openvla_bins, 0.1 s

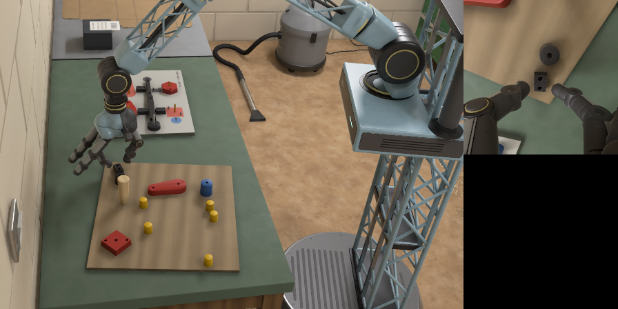R -332 12 1772, -8 79 61, -89 22 -40, 32, tips 0 -29 176, 30 125 157, 0 27 178, -30 123 158. Base. Camera 2031, 9 -79 -61

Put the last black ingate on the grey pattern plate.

127 132 131 128 128 128 52 128 129 128 128 128 128 128 128 128 128 128 128 128 128 128
